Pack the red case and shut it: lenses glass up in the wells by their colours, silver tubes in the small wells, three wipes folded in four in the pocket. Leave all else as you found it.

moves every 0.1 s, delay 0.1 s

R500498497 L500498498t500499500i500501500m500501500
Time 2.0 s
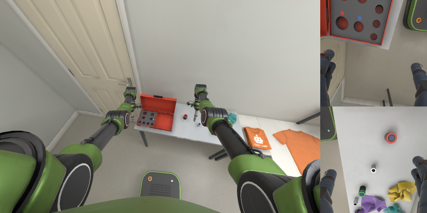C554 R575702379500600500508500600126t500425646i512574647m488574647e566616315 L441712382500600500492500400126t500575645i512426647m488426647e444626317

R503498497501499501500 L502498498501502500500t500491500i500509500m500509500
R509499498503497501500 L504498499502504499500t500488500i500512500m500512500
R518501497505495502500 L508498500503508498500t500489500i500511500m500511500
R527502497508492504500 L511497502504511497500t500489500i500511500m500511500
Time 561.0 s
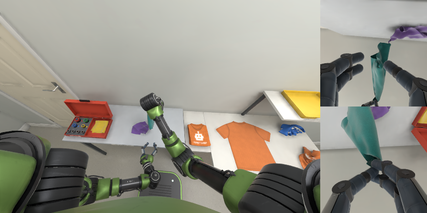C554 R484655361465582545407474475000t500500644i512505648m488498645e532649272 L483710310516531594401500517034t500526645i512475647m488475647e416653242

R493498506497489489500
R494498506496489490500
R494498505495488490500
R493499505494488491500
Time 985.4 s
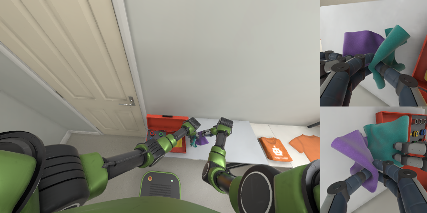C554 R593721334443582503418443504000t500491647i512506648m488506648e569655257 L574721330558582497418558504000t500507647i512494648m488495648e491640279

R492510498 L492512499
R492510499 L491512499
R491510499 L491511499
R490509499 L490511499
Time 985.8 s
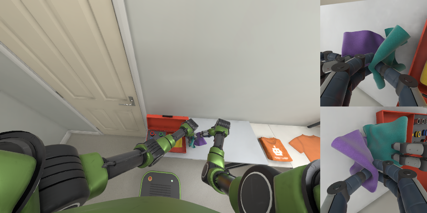C554 R590725334443582503418443504000t500491647i512506648m488506648e568655256 L571726330558582497418558504000t500507647i512494648m488495648e490640279

R489508499 L489510500
R488507499 L488509500
R488506499 L487508499
R487505500 L487508499
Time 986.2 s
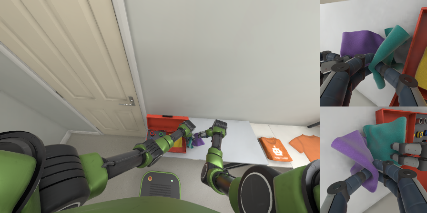C554 R587728334443582503418443504000t500491647i512506648m488506648e567656256 L568730330558582497418558504000t500507647i512494648m488495648e488641279

R487505500 L486507499
R487505500 L486507500
R487505499 L486507500
R486504500 L486507500
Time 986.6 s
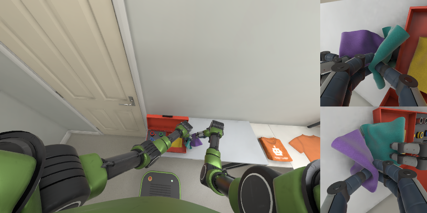C554 R582730334443582503418443504000t500491647i512506648m488506648e566656255 L563733330558582497418558504000t500507647i512494648m488495648e485643278

R486503500 L486505500501500501500
R486502500 L485504500
R485501500 L485503500
R485501500 L484503500500500501500
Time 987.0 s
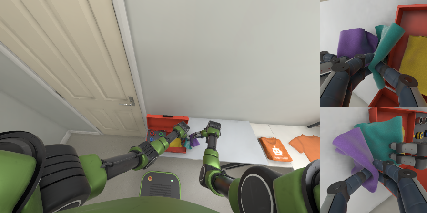C554 R578732334443582503418443504000t500491647i512506648m488506648e565656254 L558735330557582497418557504000t500507647i512494648m488495648e482645276

R485500500 L484502500
R485500500 L484502500500500501500
R486500500 L485502500
R486500500 L485502500500500501500
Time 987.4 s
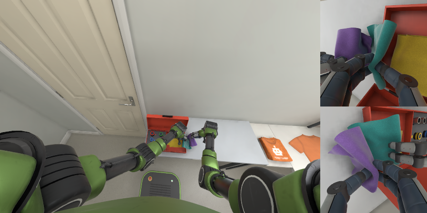C554 R573732334443582503418443504000t500491647i512506647m488506648e563656253 L553736330556583497417556504000t500507647i512494648m488495648e479647275

R486500500 L484502500
R485499500 L485502500500500501500
R485499500 L485502500500500501500
R486499500 L485503500500500501500
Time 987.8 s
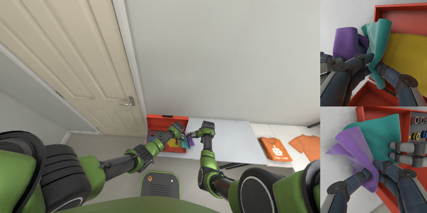C554 R568732335443582503418443504000t500491647i512506648m488506648e562657252 L548737331555583497417555504000t500507647i512494648m488495648e476649273

R488500500 L485504500500500502500
R488500500500500499500 L485504500
R489499500 L485504500501500502500
R489499500500500499500 L485505500501500502500
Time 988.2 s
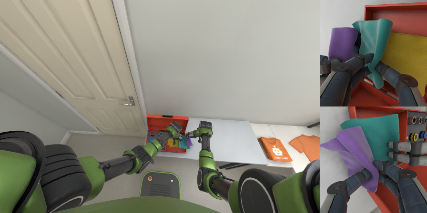C554 R564732335444582503418443504000t500491647i512506647m488506648e562657251 L543739331553585497416553504000t500507647i512494648m488495648e474650272

R489499499500500499500 L485505500
R490499499500500498500 L486505500500500502500
R490499500 L486505500500500502500
R491499500 L486505500500500502500
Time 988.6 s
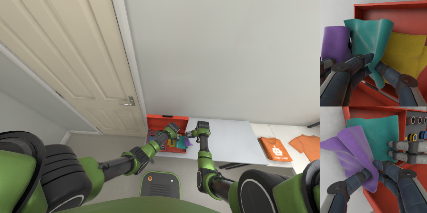C554 R560732335445583503417445504000t500491647i512506647m488506648e561657251 L538741331551586497414551504000t500507647i512494648m488495648e472651271

R491499500500500499500 L486506500500500502500
R491498500500500498500 L486506500500500502500
R491498500 L486507500500500502500
R493498500500500498500 L488506500501500502500
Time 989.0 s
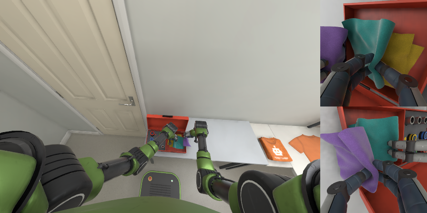C554 R558732335446584503416446504000t500491647i512506647m488506648e560657250 L534743331549587497413549504000t500507647i512494648m488495648e471651271

R494498499 L490505500501500502500
R496498499500500498500 L492503500
R497499499 L494502500500500501500
hold
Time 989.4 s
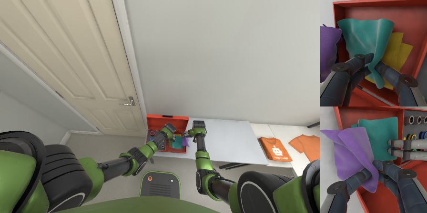C554 R554732334448585504415448506000t500491647i512506647m488506647e557657249 L529745331547588497412547506000t500507647i512494648m488495648e467652271

hold
L499500499
R499499499
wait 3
R499499499
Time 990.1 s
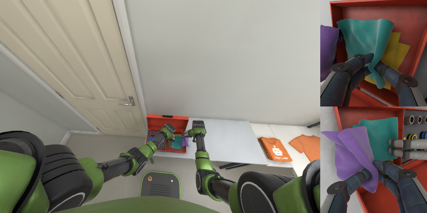C554 R555732335449586503414448504000t500491647i512506647m488506648e560657250 L529746332547588498412547505000t500507647i512494648m488495648e470652271

R498499499
hold
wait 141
L498499499
L496500500
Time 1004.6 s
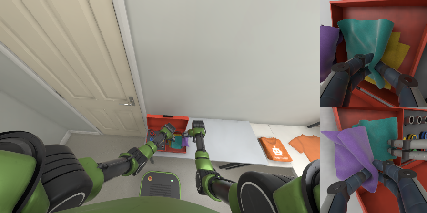C554 R555732335449586503414448504000t500491647i512506648m488506648e560657250 L529746332547588498412547505000t500507647i512494648m488495648e470652271

L494501500
L494502500
L495501499
hold
